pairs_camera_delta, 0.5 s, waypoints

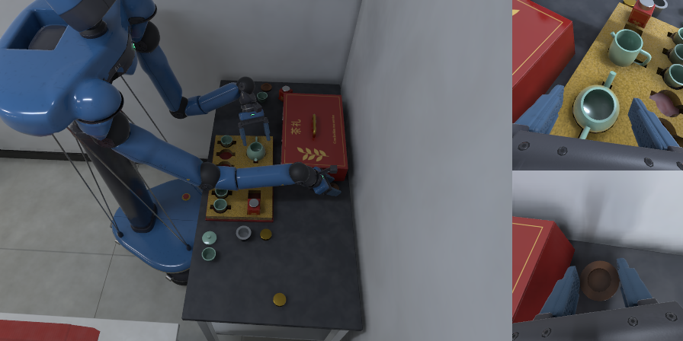R 300 62 1464, 68 23 69, 29 79 -55, 52. L 1 -125 1556, 20 96 20, -96 23 -15, 90. Base. Camera 1313, -1 -57 -82

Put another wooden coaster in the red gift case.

R: position x=-134 y=-90 z=-28 rotation rx=+0.1 ry=-12.8 rz=-18.3 grip=-10 | L: position x=+18 y=-131 z=+84 rotation rx=-0.5 ry=-15.0 rz=-22.0 grip=-18 | base forward=+0 left=+0 turn_left=+0.0
